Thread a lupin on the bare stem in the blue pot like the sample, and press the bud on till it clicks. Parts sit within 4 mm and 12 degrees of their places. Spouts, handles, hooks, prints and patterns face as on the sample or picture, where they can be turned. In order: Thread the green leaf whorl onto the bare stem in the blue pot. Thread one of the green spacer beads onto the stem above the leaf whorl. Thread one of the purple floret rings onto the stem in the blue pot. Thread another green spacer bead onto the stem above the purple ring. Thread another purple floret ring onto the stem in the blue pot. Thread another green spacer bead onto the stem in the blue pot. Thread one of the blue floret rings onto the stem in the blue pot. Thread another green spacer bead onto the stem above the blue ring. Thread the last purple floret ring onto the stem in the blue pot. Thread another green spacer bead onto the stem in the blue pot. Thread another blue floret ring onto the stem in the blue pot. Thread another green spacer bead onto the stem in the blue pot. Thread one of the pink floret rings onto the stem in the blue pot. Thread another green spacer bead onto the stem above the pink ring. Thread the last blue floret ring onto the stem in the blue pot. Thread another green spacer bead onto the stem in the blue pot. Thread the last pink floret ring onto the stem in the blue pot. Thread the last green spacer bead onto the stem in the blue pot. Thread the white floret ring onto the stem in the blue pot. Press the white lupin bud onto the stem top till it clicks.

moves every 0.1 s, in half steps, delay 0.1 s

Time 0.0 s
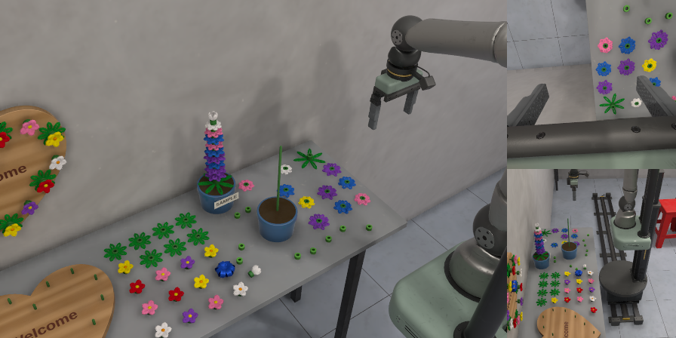C542 R587700519500600500416500446110e633619444

hold
R496506504
R487518510500502500500
R476528518496510499500
R466536525490522496500
R462540527487528493500
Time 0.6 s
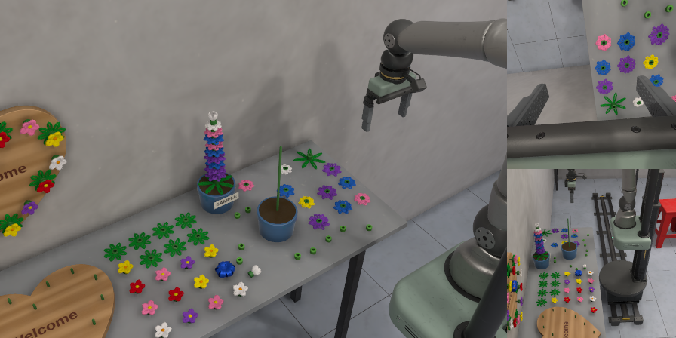C542 R583704522501600497413500451110e630620448

R463538525487530493500
R465534524486532494500
R466534525484532496500
R467532524483532497500
R469530523484532499500
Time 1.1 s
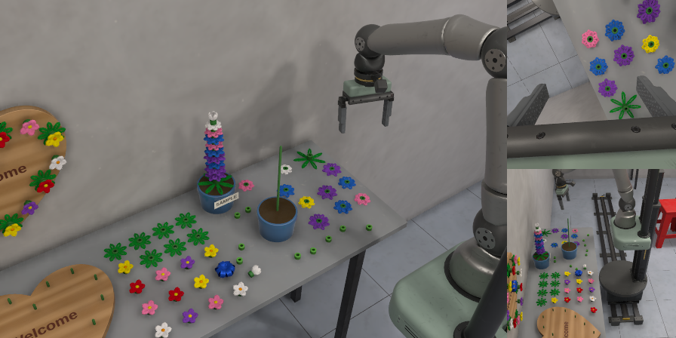C542 R573714529504598482402500479110e619624467

R472530523484532499500
R472530523486532500500
R472530523486532500500
R472528523484532501460
R473530524483532503460
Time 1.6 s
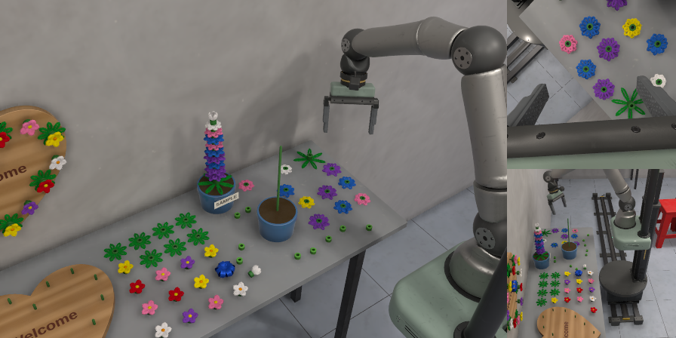C542 R565723535497595468400500510110e611631481

R475530523484532504460
R475530523486532506460
R475528523486532506463
R475530523486532506500
R476532524487532507500
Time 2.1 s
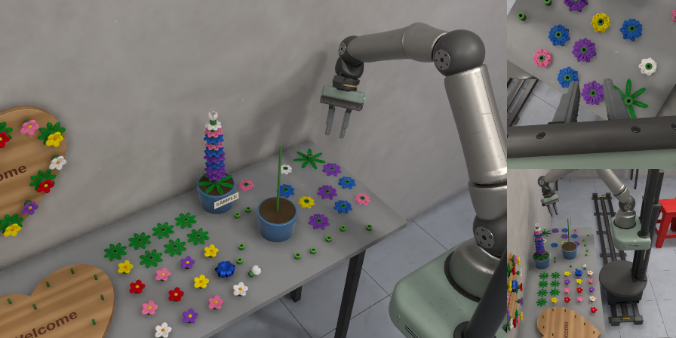C542 R557731541482588457408500540029e607639493

R476532524487532510500
R475532525487534510500
R475534525487532510500
R475538525489532511500
R475540525489532511500
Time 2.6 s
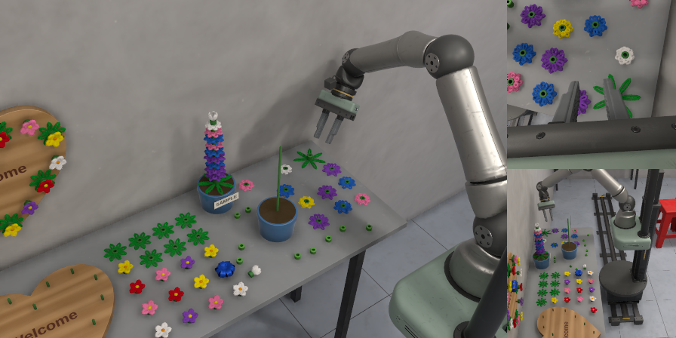C542 R550740548461580455425500566029e606647502

R476542527490532513500
R476544527492530511500
R480546523493526510500
R484540516496518507500
R492530508499510504500
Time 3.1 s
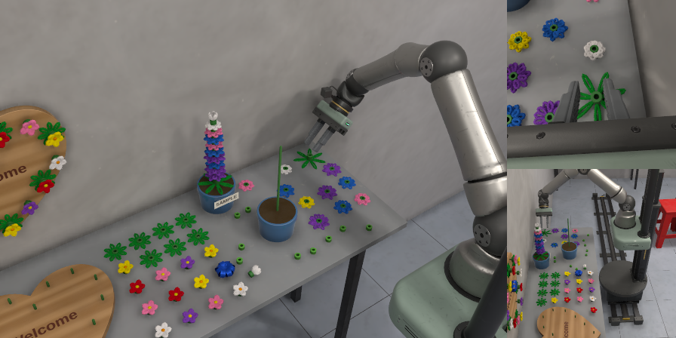C542 R544752555442572462446500584029e607655511

R497518503
hold
hold
R500500500
R500510500
R501518499
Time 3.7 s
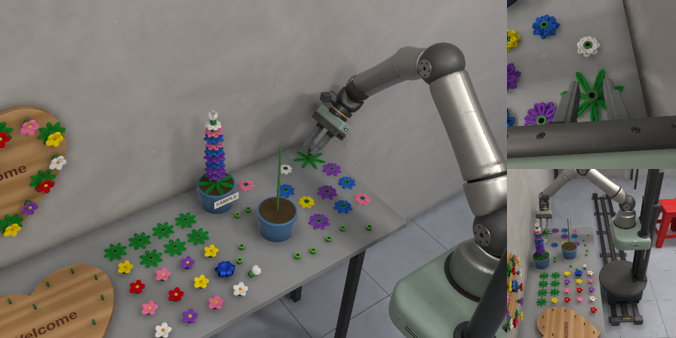C542 R544756556440571463448500585029e607657513

R500520500
R500518500
R500512500
R500504500500500500484
hold
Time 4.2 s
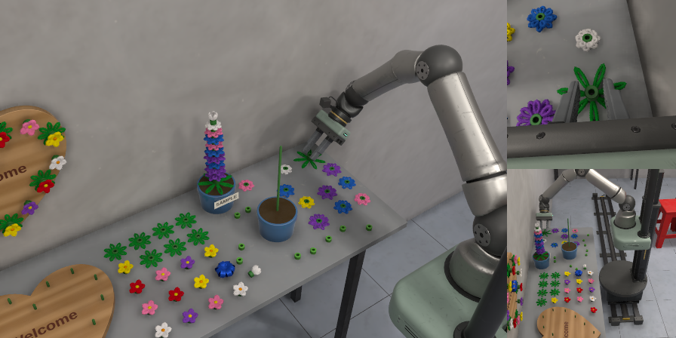C542 R544760556440571463448500585029e607660514

R500498500
hold
R499496499500500500495
R499484496
R497466492
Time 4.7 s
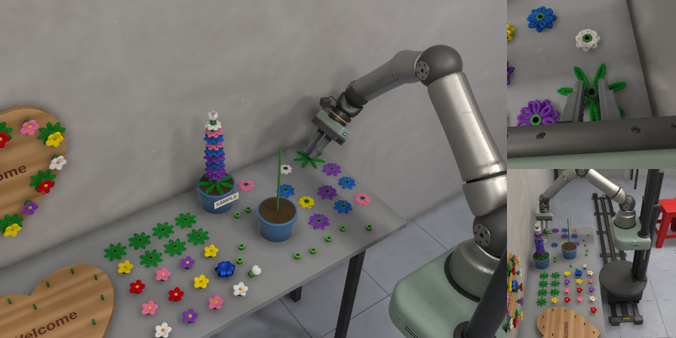C542 R543760555440571463448500585017e607659514

R494438480
R490416467
R486404458
R484404450
R482406445
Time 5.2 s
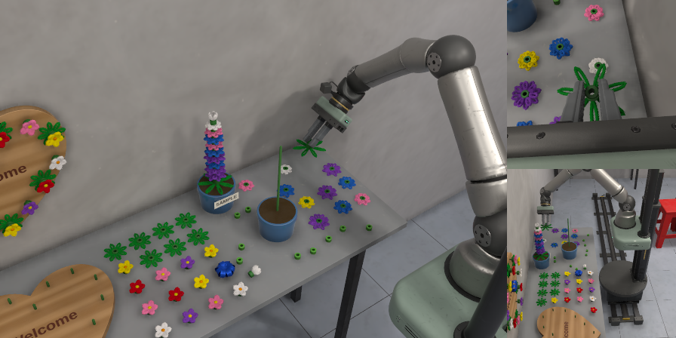C542 R541741549439571464448500586017e609647504

R480408443
R479410442
R479410442
R477412441
R475416438
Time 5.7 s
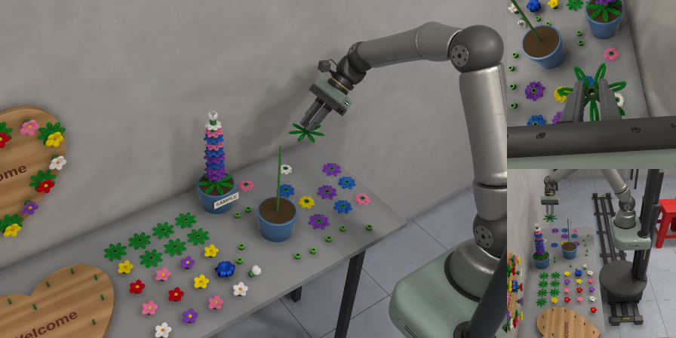C542 R536716533439571464448500586017e612633485

R473418434
R470422431
R468428425
R463438421
R459456411
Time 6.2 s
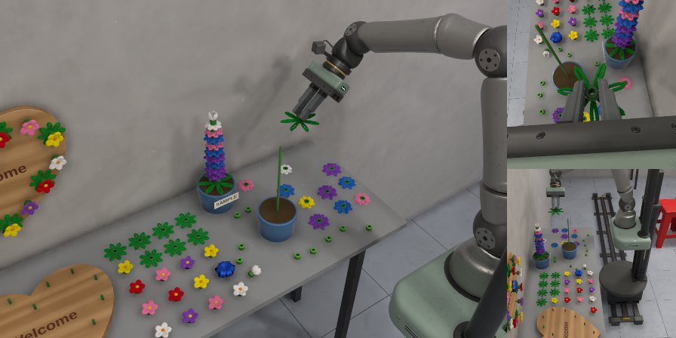C542 R528694514440571463448500586017e617625468

R458474407
R460488412
R468500425
R476506445
R484504467
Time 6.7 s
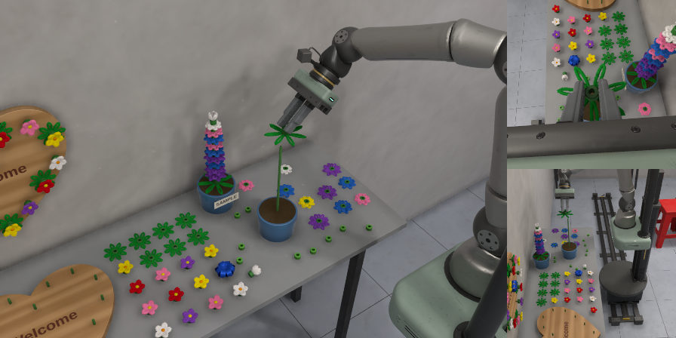C542 R518687490440571463448500585017e620622456

R494502486
hold
hold
hold
R500506500
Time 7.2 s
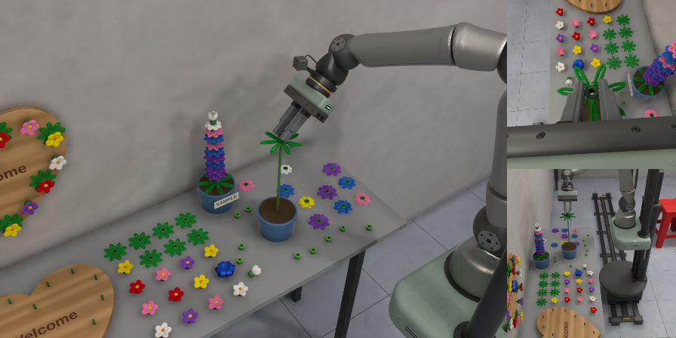C542 R516688486440571463448500585017e621621455

R500514500500502500500
R500520500
R500526500
R499544501
R500566500
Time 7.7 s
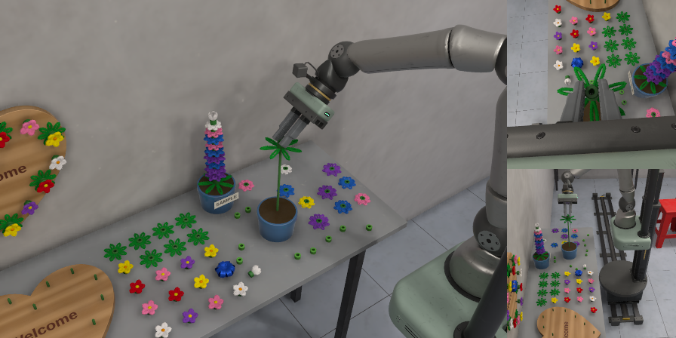C542 R516693486439571464449500586017e620621455

R500582500
R500592500
R499596501
R500596500
R501594499
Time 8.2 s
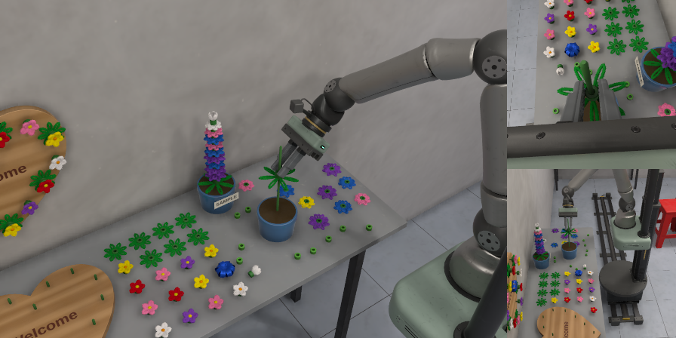C542 R516717486439571464449500586017e613624463

R501592499
R500584500
R500570503
R501548501
R501530499500500500511
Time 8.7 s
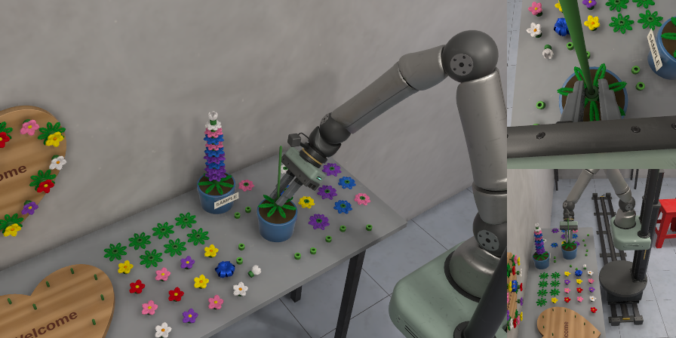C542 R516740486439571464449500586017e604631475

hold
R499504501
hold
R500500500
hold
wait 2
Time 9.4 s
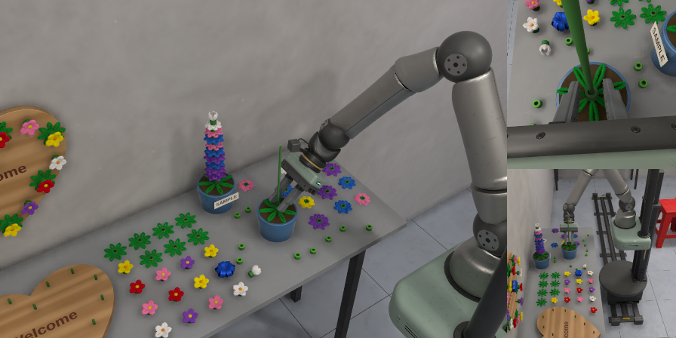C542 R516743486439571464449500586028e603632478

R514490506500498500500
R530482510500496500500
R548470503500492500500
R564466487500488500500
R565484460500484500500
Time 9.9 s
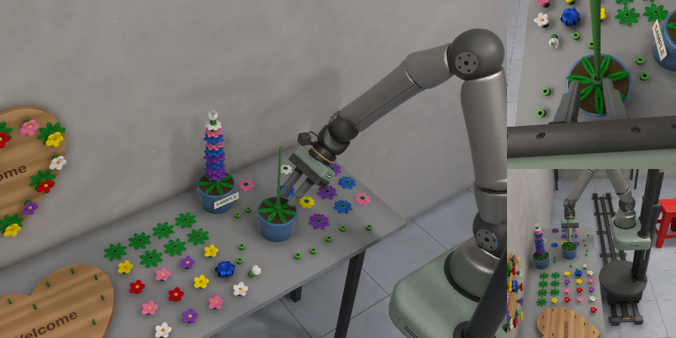C542 R522739487440571462446500584028e607630475

R555512436500482500500
R544542428499480499500
R534566429499478499500
R521576445500480500500
R516572462500486500500
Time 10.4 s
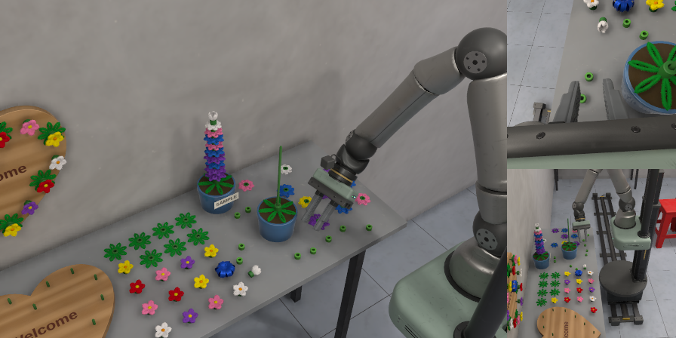C542 R536745471448571452432500573028e610628473

R508554480500492500500
R503534492
R501516499
hold
hold
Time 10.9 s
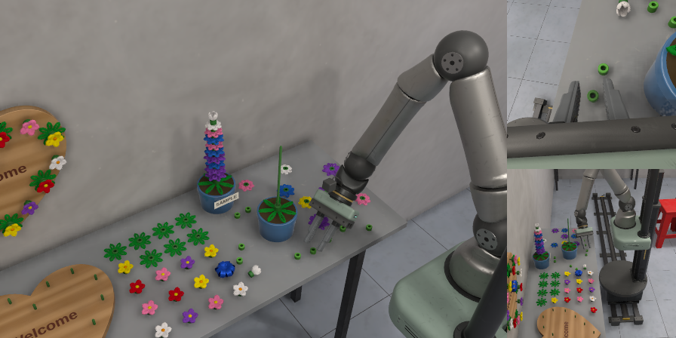C542 R538758465451570448427500568028e603634482

hold
hold
R500510500
R500520500
R499522501
R500518500
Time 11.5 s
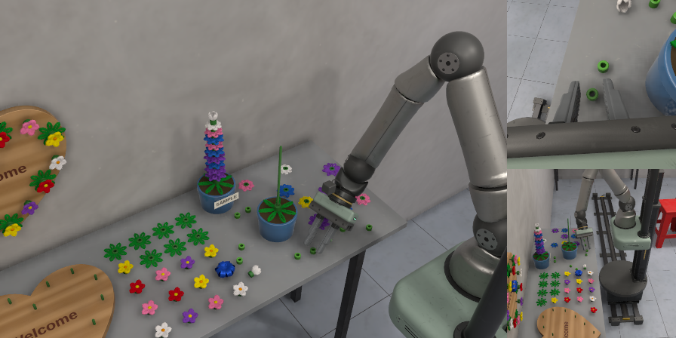C542 R538760465451571448427500568028e602636483

R500512500
R500506500500500500483
R500500500
hold
R499498499
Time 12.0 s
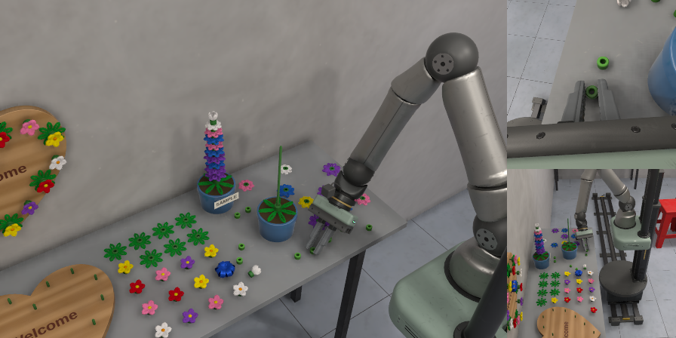C542 R538762465451571449427500568015e600637486

R499496499
R500484500500500500495
R500466500
R497438503
R494412506
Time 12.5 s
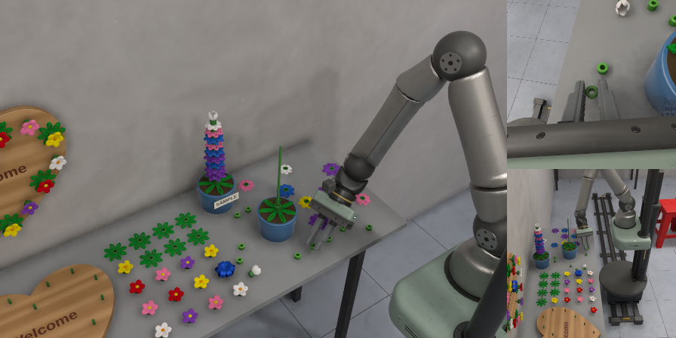C542 R538757465451571448427500568015e602635482

R493400507500502500500
R492396508
R489396508499502499500
R486396511499504499500
R483396514
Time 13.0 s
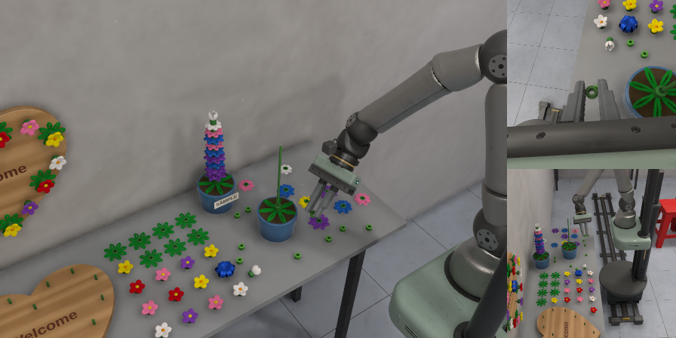C542 R536731467451571449428500570015e616624462

R480398517499502501500
R476400521499504501500
R472402525
R463410531500502500500
R455420540
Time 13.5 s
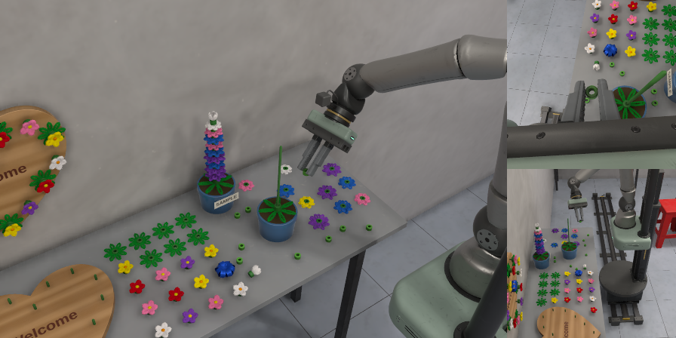C542 R530703473449571451431500572015e624621452

R449444545500502500500
R446470548
R458490537
R475500523500502503500
R489502508
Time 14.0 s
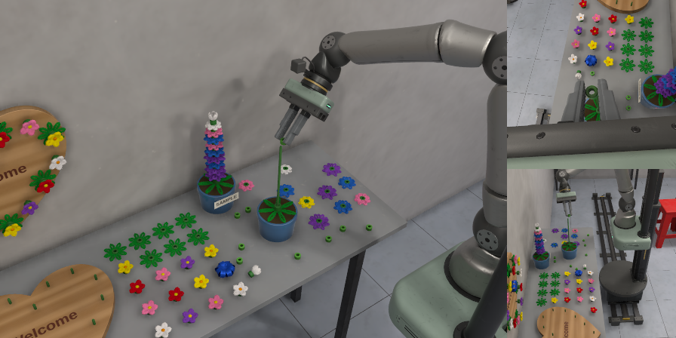C542 R517690485449571451431501573015e617623460

hold
hold
hold
R501508501
R501514501
R500518500
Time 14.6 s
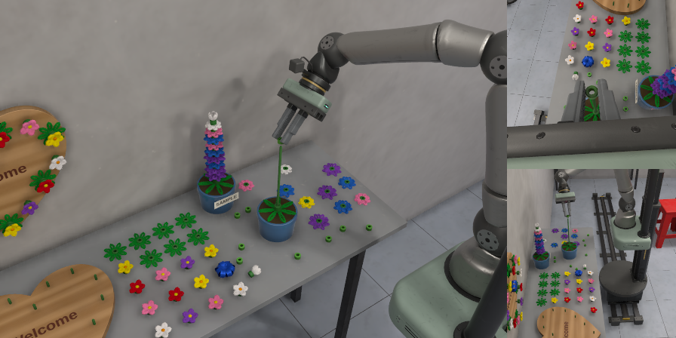C542 R516691485448571452432500573015e616623462

R501524499
R501540499
R500556500
R499572501
R500584500
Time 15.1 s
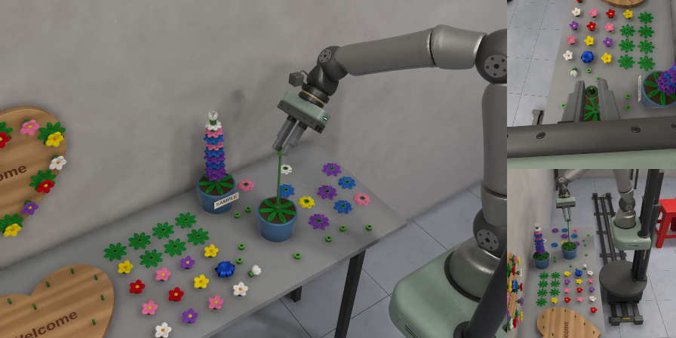C542 R516698485448570452432500573015e614624464

R500592500
R500592500
R501590501
R501588501
R500576500
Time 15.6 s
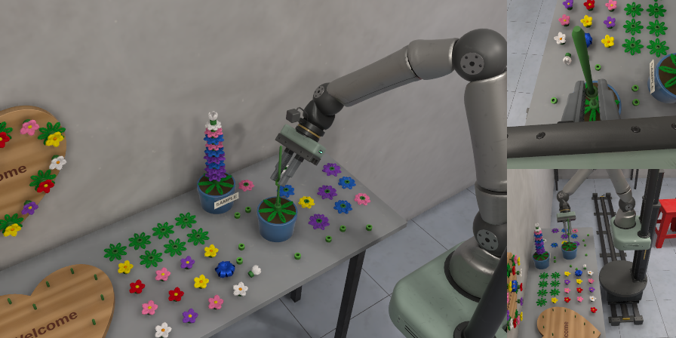C542 R516725485448570452432500573015e607629474

R500560500
R500540500
R500524500501500499511
R500510500
R500502500500500500500
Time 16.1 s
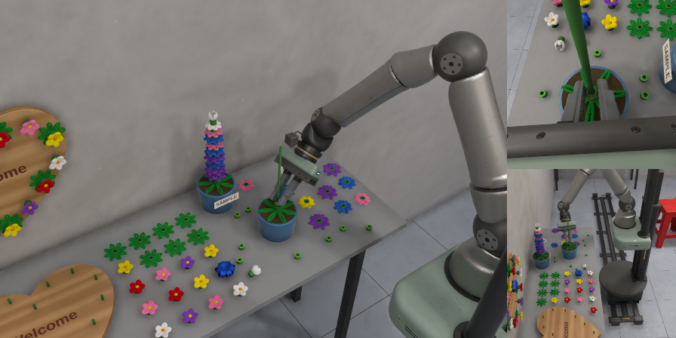C542 R516740485448571452432500573026e602634481

hold
hold
hold
R514492511500498500537
R531486523
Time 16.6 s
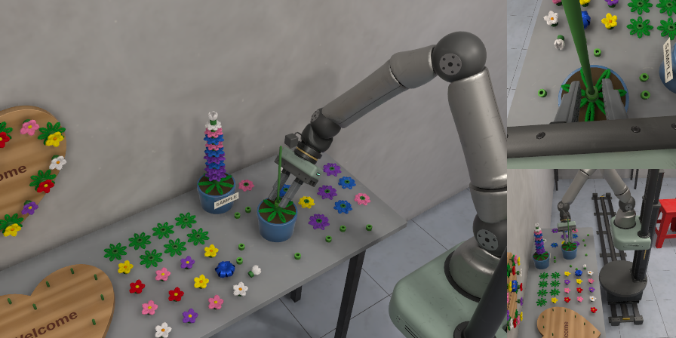C542 R516740485448571452432500573027e602634481

R558490530500494500500
R582504531500490500500
R590530520500488500500
R586556501499486499500
R568572494499486499500
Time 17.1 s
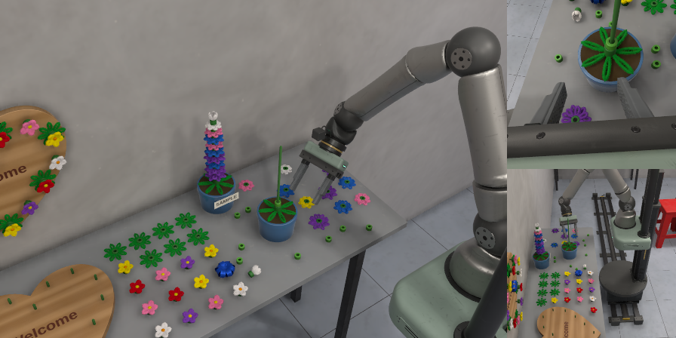C542 R536743492452571448426500567063e608633482

R548572492500490500500
R525558494500494500500
R508536497
R503518500
hold
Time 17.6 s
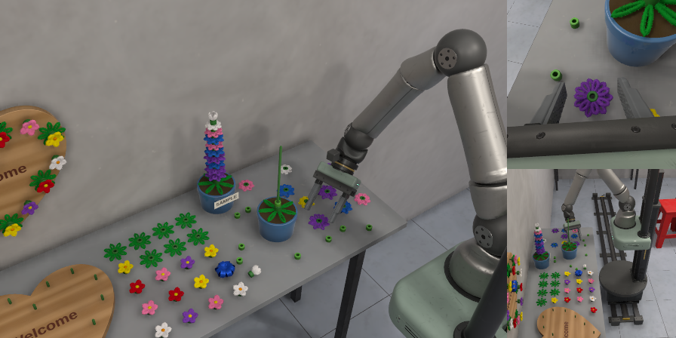C542 R545757491456570444422500562063e607639492

R500500500
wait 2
R499510501
R497520500
R499522499
R500518500
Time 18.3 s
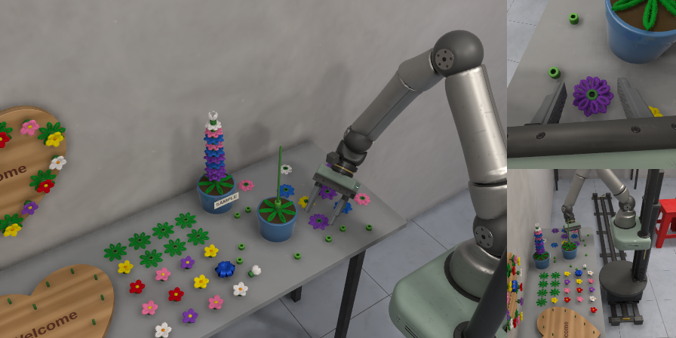C542 R545760491456570444422500562063e606640494

R501512501
R500504500500500500489
hold
hold
hold
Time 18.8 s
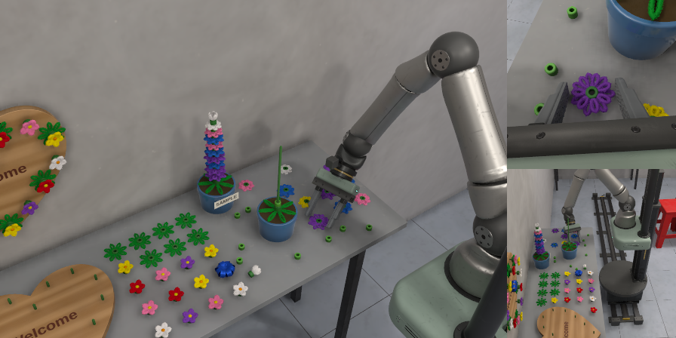C542 R545762491456571444422500562057e605642496

R500496500500500500494
R500484500
R500466500
R497438500
R493412499
R490398499
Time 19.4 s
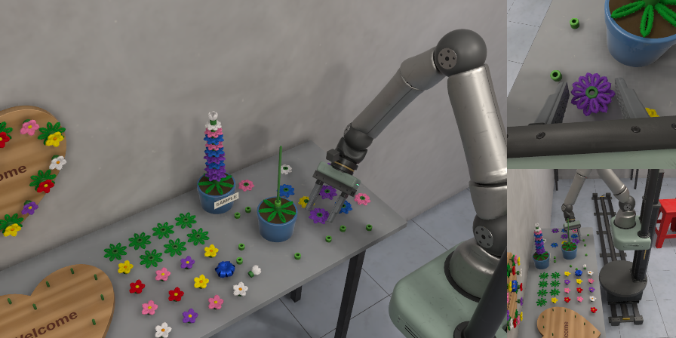C542 R544755491456571445422500562057e608637490

R489396497
R486396497
R483396497
R479396496
R476398493500500500500
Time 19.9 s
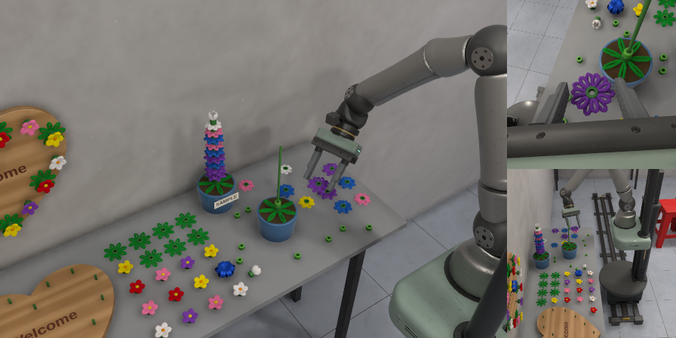C542 R541726490456571445422500562057e615627472

R472400494
R465402493
R452408491
R441420489
R434444487
